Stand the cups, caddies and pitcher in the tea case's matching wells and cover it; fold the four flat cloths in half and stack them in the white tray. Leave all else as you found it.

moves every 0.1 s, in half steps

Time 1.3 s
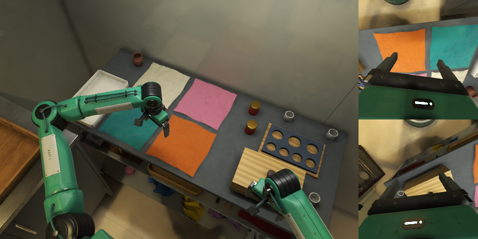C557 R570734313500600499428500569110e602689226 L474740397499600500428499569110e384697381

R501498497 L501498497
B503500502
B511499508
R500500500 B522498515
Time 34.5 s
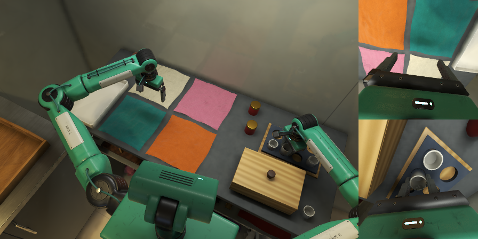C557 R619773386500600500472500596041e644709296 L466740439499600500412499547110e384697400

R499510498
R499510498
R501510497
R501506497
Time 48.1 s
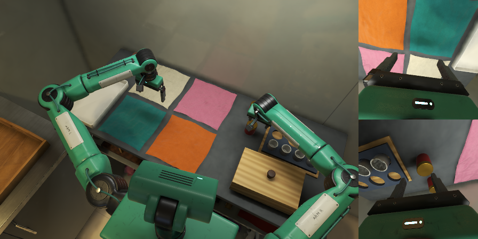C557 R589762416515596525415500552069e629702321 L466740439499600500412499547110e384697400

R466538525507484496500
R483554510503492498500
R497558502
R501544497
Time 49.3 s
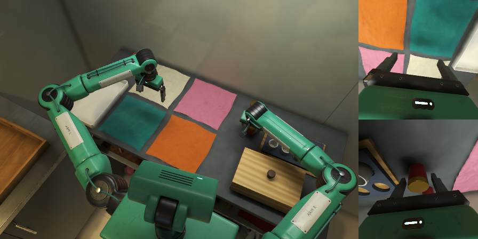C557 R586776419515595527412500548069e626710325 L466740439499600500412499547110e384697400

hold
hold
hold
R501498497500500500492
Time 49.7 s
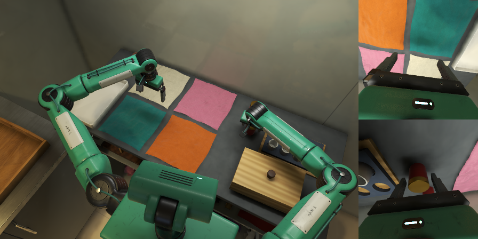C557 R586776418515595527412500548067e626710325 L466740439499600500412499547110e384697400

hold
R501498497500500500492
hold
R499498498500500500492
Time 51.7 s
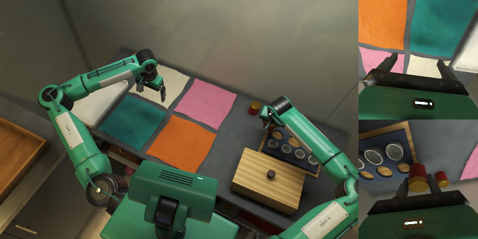C557 R605759411515595527412500548049e635701312 L466740439499600500412499547110e384697400

R577498466
R579498465
R580498466
R580498466
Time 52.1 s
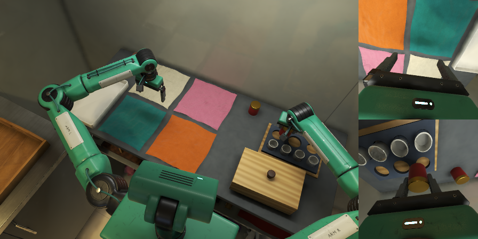C557 R622758404515595527412500548049e641703301 L466740439499600500412499547110e384697400

R576498467e518498456
R574498468
R577496468
R577498468
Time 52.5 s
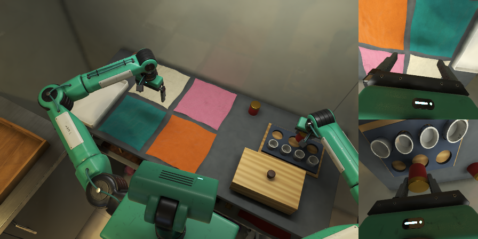C557 R639758397515595527412500548049e645703291 L466740439499600500412499547110e384697400

R577502468
R572508469
R551526476
R528540488
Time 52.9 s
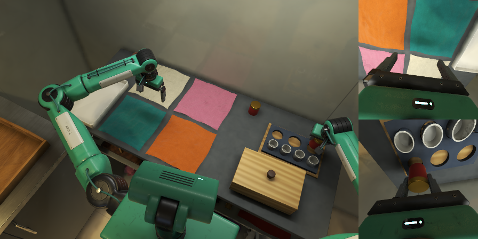C557 R653763391514595527412500548049e648706283 L467740439499600500412499547110e384697400

R510538494
R502522496
R499508498
hold
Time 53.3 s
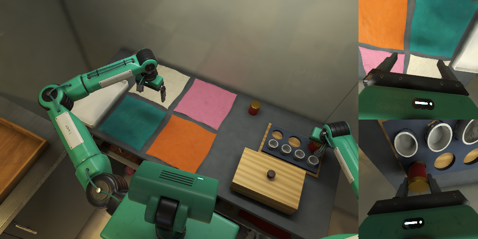C557 R654768391515595527412500548049e648708283 L467740439499600500412499547110e384697400

hold
R499498498
hold
hold
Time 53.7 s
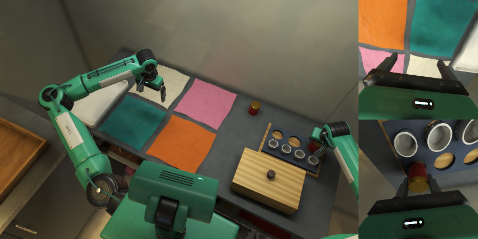C557 R654768391515595527412500548049e648708283 L467740439499600500412499547110e384697400

hold
R497498499
hold
hold
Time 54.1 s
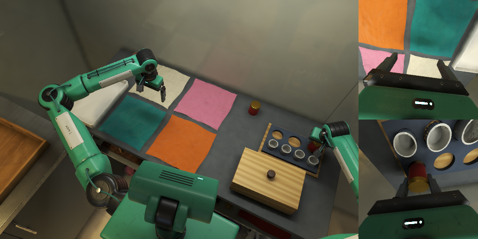C557 R653768391515595527412500548049e648708283 L467740439499600500412499547110e384697400

hold
R498498497
R498500497
R500504496
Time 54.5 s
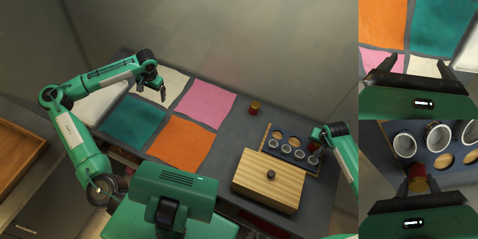C557 R653768391515595527412500548049e648708283 L467740439499600500412499547110e384697400

R501506497
R499508498
R499510498
R499510498
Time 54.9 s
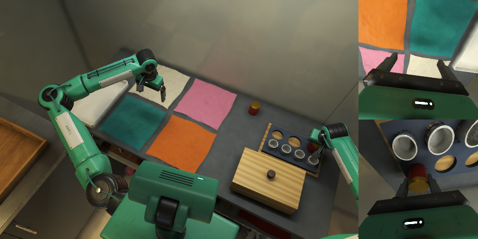C557 R653771391515595527412500548049e648709283 L467740439499600500412499547110e384697400

R499510498
R499510498
R499508498
R499504498
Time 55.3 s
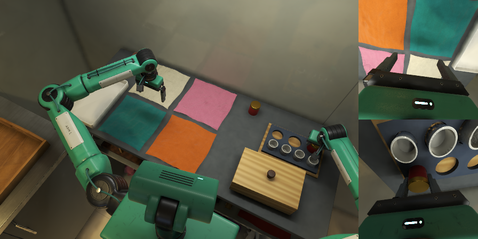C557 R653773391515595527412500548049e648710283 L467740439499600500412499547110e384697400

hold
R499500498
hold
hold
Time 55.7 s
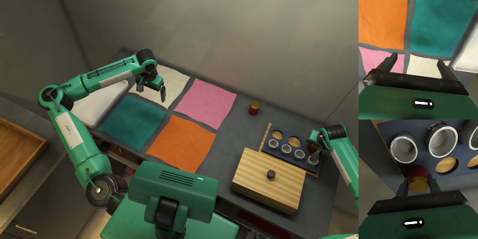C557 R653773391515595527412500548049e648710283 L466740439499600500412499547110e384697400

R501498497500500500517
hold
R499496498
hold
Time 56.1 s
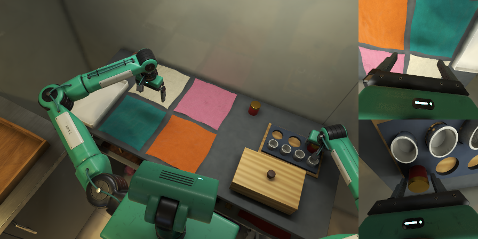C557 R653773391515595527412500548066e648710283 L467740439499600500412499547110e384697400

hold
hold
R499488498
R499476498
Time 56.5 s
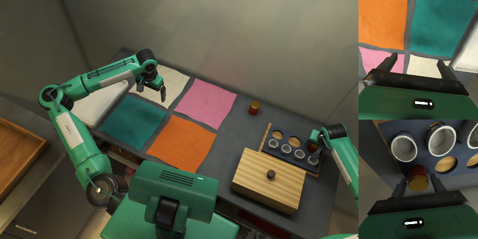C557 R653771391515595527412500548066e648710283 L467740439499600500412499547110e384697400

R500456496
R497440499e498472504
R481438516
R462448534
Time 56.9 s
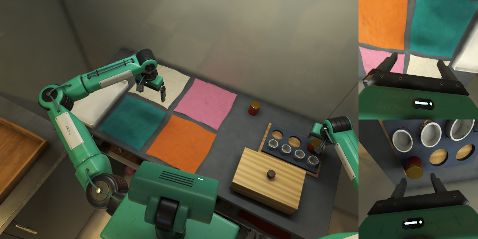C557 R650760393515595527412500548066e647705284 L467739439499600500412499547110e384697400

R447472548
R441492556
R437500558
R435500560
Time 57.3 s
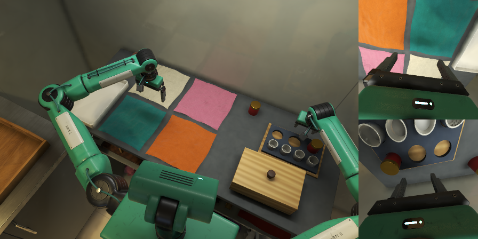C557 R637758406515595527412500548066e643703297 L467740439499600500412499547110e384697400

R435502560
R432502562503500501503
R434500561
R436500557500500500500
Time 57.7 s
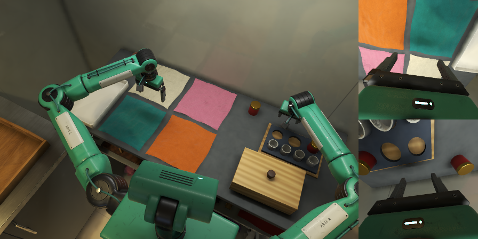C557 R623759420515595527412500548069e635703312 L466740439499600500412499547110e384697400

R436500557
R437500558
R437502558
R437502558
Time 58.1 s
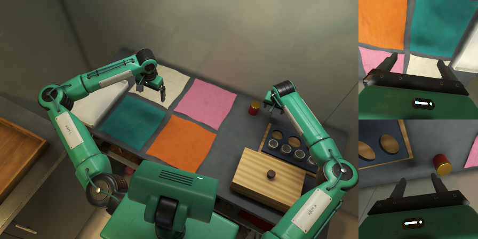C557 R609759434515595526412500548069e624704326 L466740439499600500412499547110e384697400

R434500561
R435504560
R449524547
R465546530
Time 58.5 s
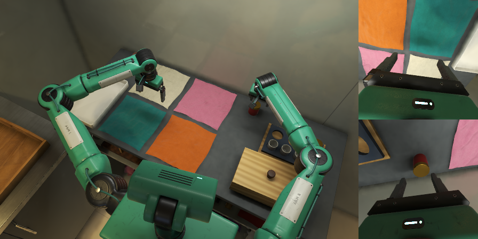C557 R596763446515595527412500548069e610706339 L466740440499600500412499547110e384697400

R485560514
R497560502
R501544497
R501524497
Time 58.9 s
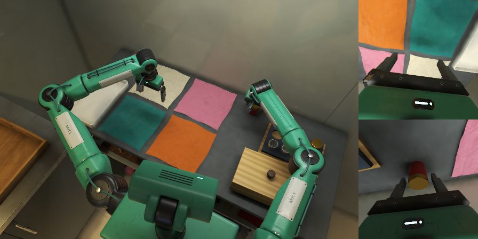C557 R595775448515595527412500548069e607712342 L467740439499600500412499547110e384697400

R500510496
hold
hold
hold
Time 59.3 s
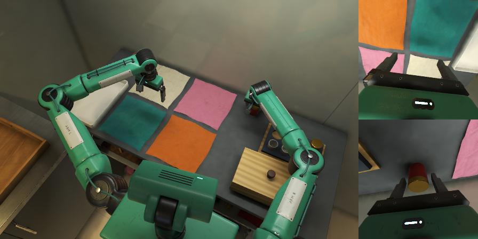C557 R594776447515595527412500548069e608713342 L466740439499600500412499547110e384697400

hold
hold
hold
R502496496
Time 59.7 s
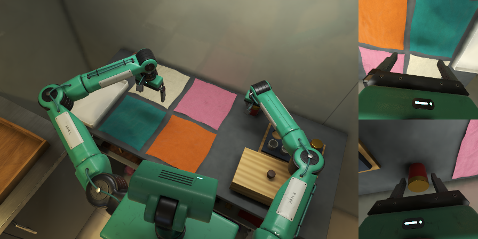C557 R594776447515595527412500548069e608713342 L466740439499600500412499547110e384697400

hold
R501498497
hold
R501498497500500500492
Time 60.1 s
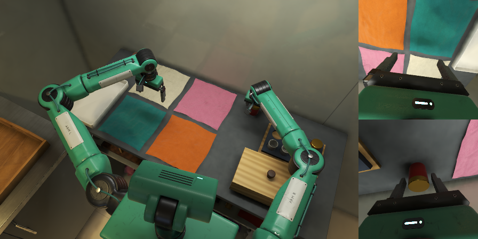C557 R595776447515595527412500548069e608713342 L466740439499600500412499547110e384697400

hold
hold
R501498497500500500492
hold
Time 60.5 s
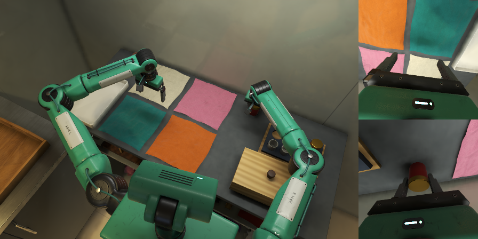C557 R595776447515595527412500548053e608713342 L466740439499600500412499547110e384697400

R501498497500500500492
hold
R501498497502500499492
hold
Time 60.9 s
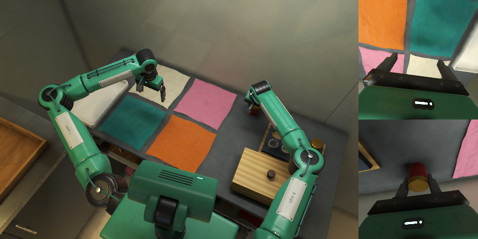C557 R595776447515595527412500548049e608713342 L466740439499600500412499547110e384697400

hold
hold
hold
R500492496 L497500507502498499500
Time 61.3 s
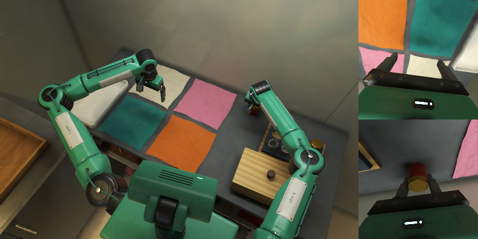C557 R595776447515595527412500548049e608713342 L466740440499600500412499547110e384697400

R500484496 L493504520504496500497
R501472497 L488508535508494498500
R501462497 L485512549511492498495
R503454493 L479516562514490496500
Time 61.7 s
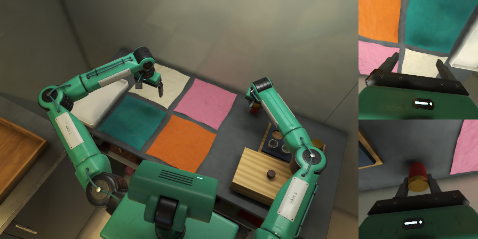C557 R595770447515595527412500548049e608711341 L463742449501600506410498543104e383698400

R508450486 L476520573516488495497
R514460473 L475518575517488497500
R521474462e533480473 L475518575517488497497e505504504
R528486453 L475518575516488495500e505504504
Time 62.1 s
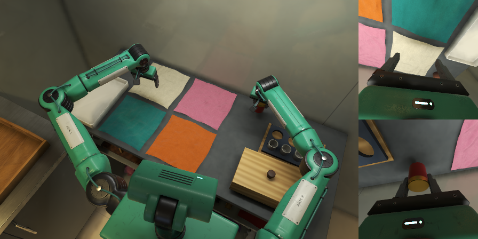C557 R598762441515595527412500548049e614705337 L457747467503598518406496534098e383700400

R530494452 L475518575518488494497e505506504
R528498453 L475520575519488496500
R526498454 L473518576517488497497
R528498453 L473518576517488497500
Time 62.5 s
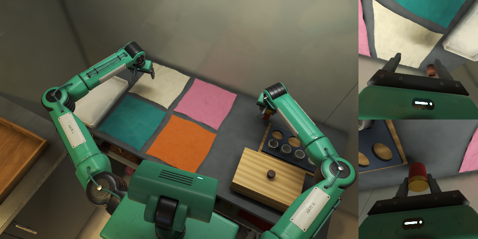C557 R604762431515595528412500548049e623704328 L451752484503595530403496524092e384702401

R530498452 L476518577519488496497
R528498453 L476518577518488494500
R526498454 L475516575516488495497
R527498451 L473516576517488497500
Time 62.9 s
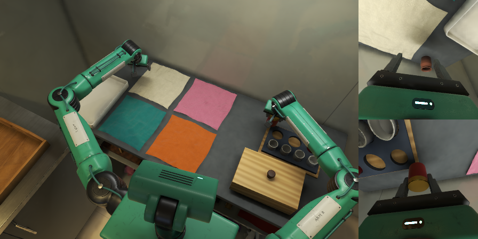C557 R610762421515595528412500548049e631703318 L445757502503591541401497515086e388705403

R529498450 L475518575519488496497e530508519
R528500453 L475518575518486494500
R525504457 L475516575516486495497
R520514467 L477516570517488497500
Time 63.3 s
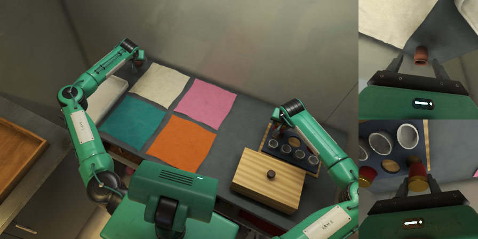C557 R616763412515595527412500548049e637704309 L439762519501586552400498505080e394707407

R512522481 L481512558515492498500
R506520490 L487506540510494497500
R501514495 L493502520506496499500
L499498505
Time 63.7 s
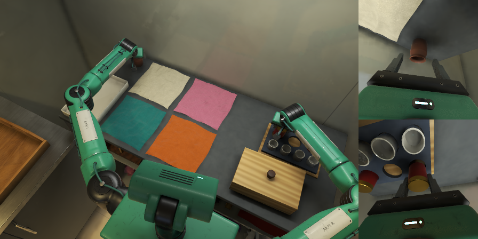C557 R617767410515595527412500548049e639706307 L437764527500582557400499501080e399710410

hold
hold
R499498498
hold
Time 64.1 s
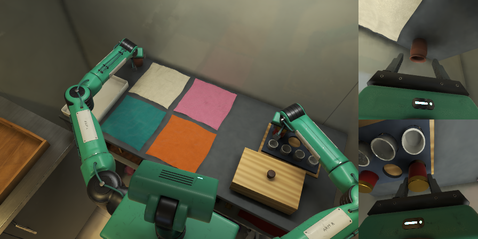C557 R617767410515595527412500548049e639706307 L437764527500582557400499501080e399710410

hold
hold
L501494495
hold
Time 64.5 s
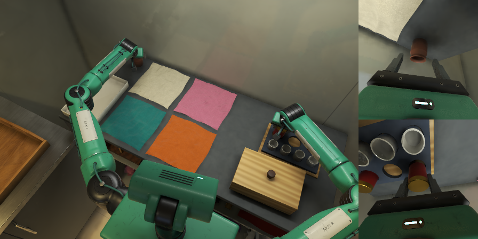C557 R617767410515595527412500548049e639706307 L437764527500582557400499501080e399710410

hold
hold
R501500497
R501502497
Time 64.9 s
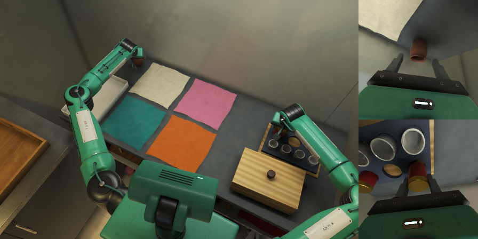C557 R617768410515595527412500548049e639706307 L437763527500582557400499501080e399710410

R499506498
R500508500
R502508499
R501510497
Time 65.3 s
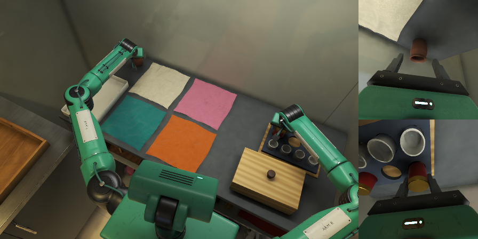C557 R617770410515595527412500548049e639707307 L437763527500582557400499501080e399710410

R500512496
R501512497
R501508497
R501506497
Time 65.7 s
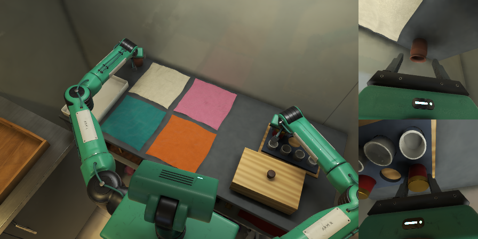C557 R617772410515595527412500548049e639708307 L437763527500582557400499501080e399710410

R501504497
R501502497
hold
L501496497
